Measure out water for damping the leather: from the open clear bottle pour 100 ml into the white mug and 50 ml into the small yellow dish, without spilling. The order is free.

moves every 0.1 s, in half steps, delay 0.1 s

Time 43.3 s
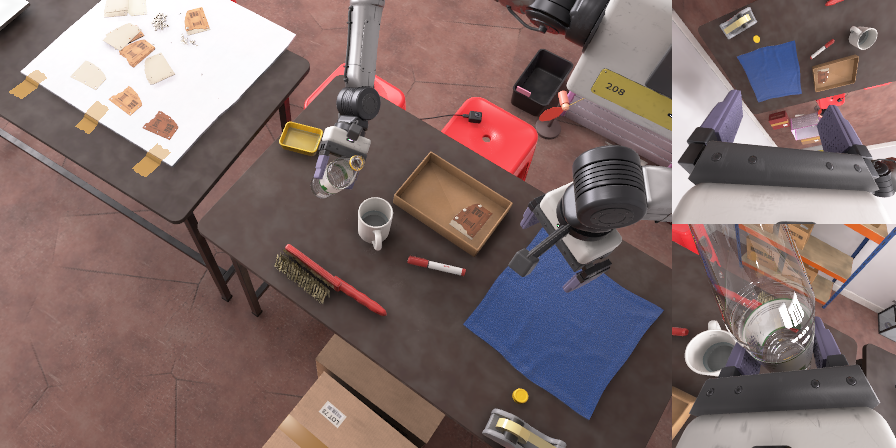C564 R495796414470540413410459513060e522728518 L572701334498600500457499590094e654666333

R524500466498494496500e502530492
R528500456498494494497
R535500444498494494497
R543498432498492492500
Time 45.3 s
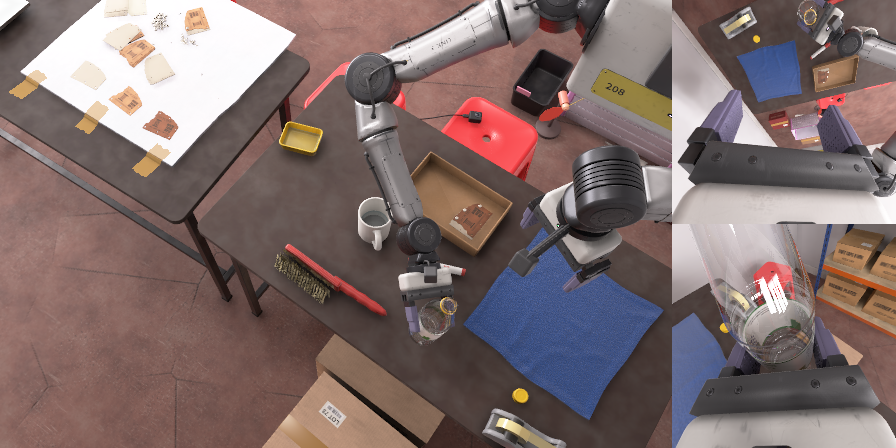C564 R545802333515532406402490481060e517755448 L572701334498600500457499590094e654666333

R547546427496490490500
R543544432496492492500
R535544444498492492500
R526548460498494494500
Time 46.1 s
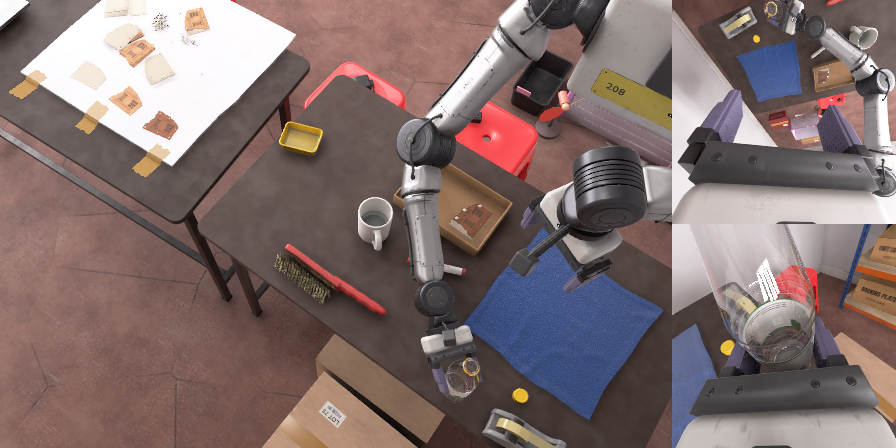C564 R560821310528526408404500471060e546782430 L572701334499600500457499590094e654666333

R498512500
hold
hold
R500502500500500500524
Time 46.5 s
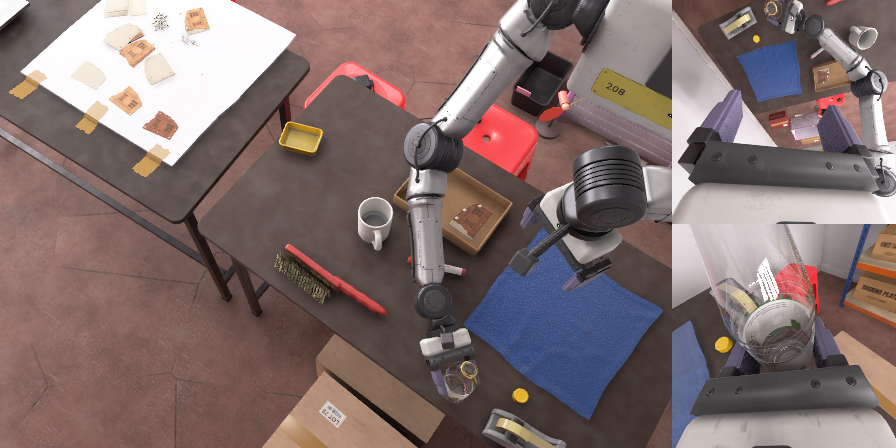C564 R560824310528526408404500471060e549785430 L572701334498600500457499590094e654666333

hold
hold
hold
hold
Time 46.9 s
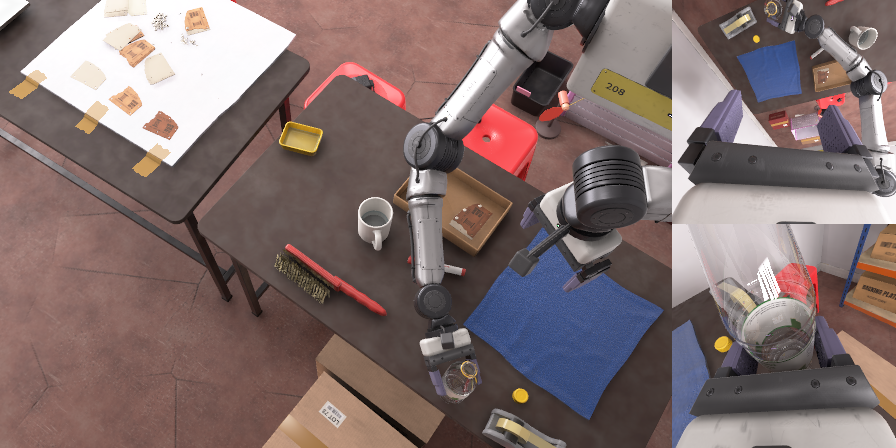C564 R560825310528526408404500471071e549785430 L572701334498600500457499590094e654666333

hold
R498498502
R496496514
R490490530
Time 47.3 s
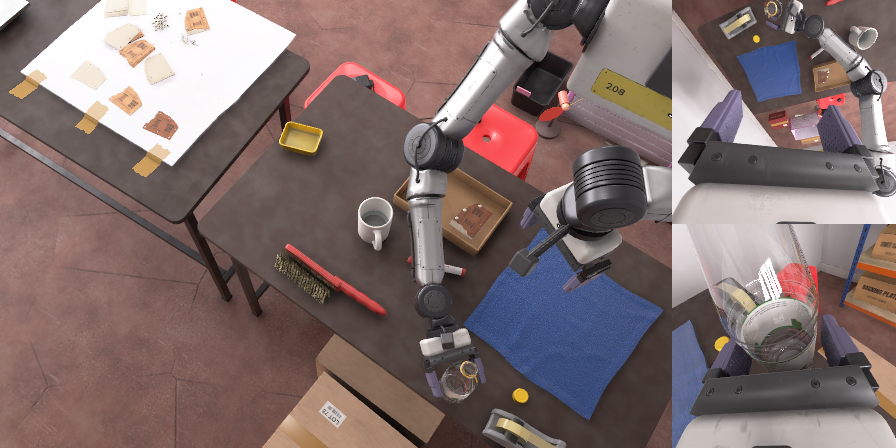C564 R560825310528526408404500471084e549785430 L572701334498600500457499590094e654666333

R483486548
R479480560504500502500
R481470564510498504500
R481462562516498504500
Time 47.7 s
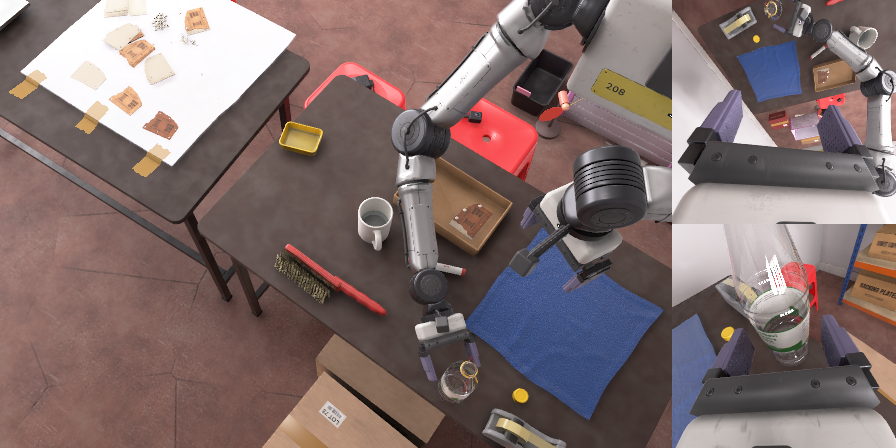C564 R557822320528527408404500471084e540782439 L572701334498600500457499590094e654666333

R481460556520500506510
R483460552522500506500
R484464546522500506500
R486470538520498506500e456374474
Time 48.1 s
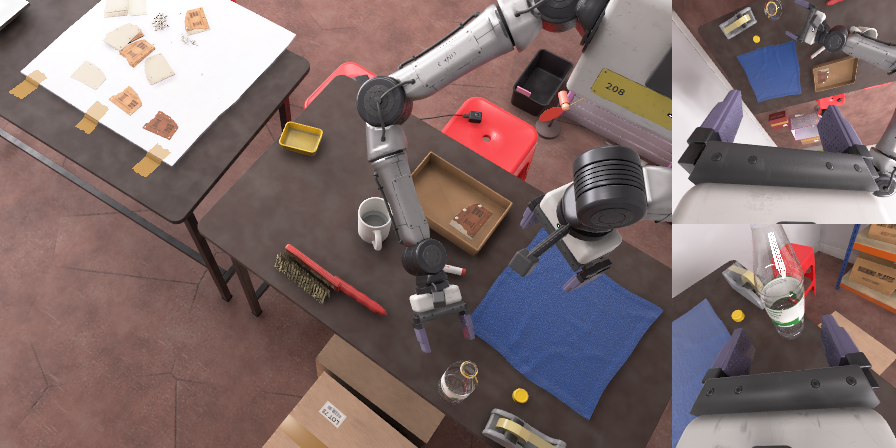C564 R554813332527540412404500471084e520757442 L572701334498600500457499590094e654666333

R488476530516498506500e474398472
R490480522512500506500e484426482
R494488514510500504500
R498494508
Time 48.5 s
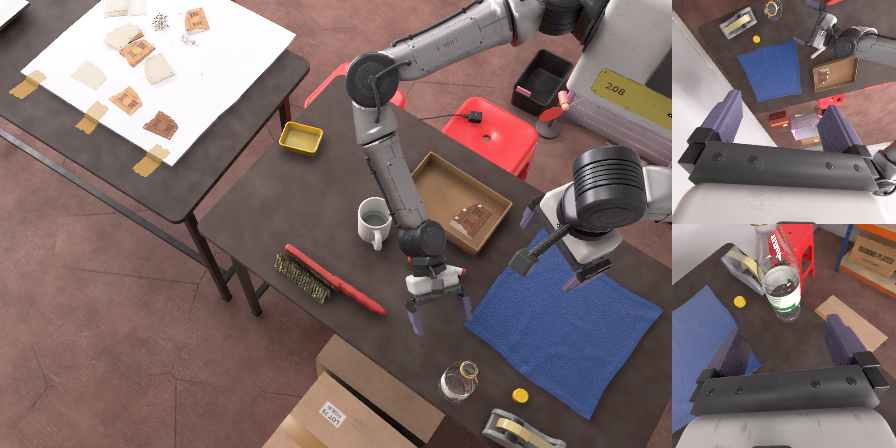C564 R551808339525551418404500471094e513736438 L572701334498600500457499590094e654666333

hold
hold
hold
hold
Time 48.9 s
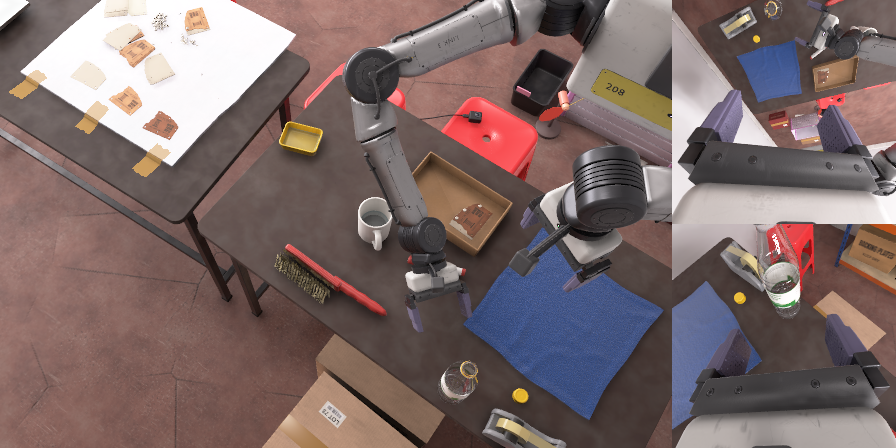C564 R551807340525553419404500471094e512733437 L572701334498600500457499590094e654666333

hold
hold
hold
hold
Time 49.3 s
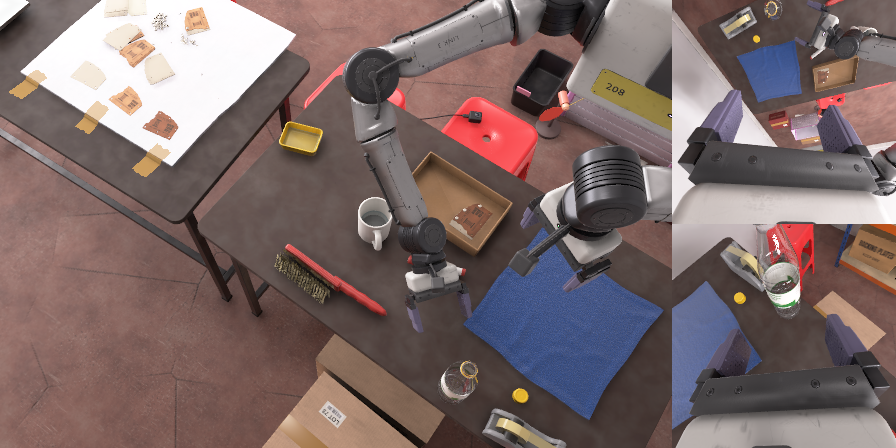C564 R551807340525553419404500471094e512733437 L572701334498600500457499590094e654666333

hold
hold
hold
hold
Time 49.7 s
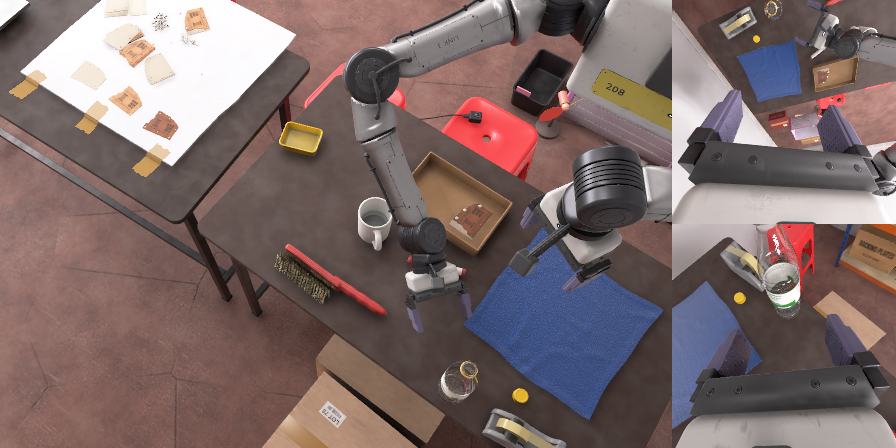C564 R551807340525553419404500470094e512733437 L572701334498600500457499590094e654666333

hold
hold
hold
hold
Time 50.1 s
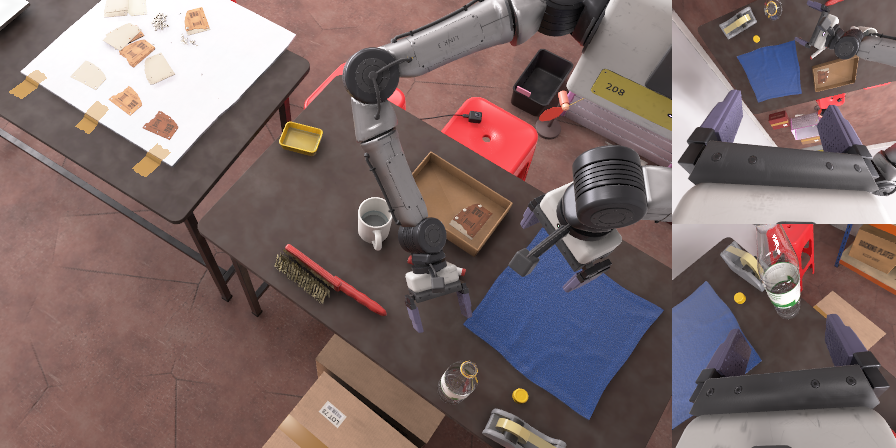C564 R551807340525553419404500470094e512733437 L572701334498600500457499590094e654666333

done
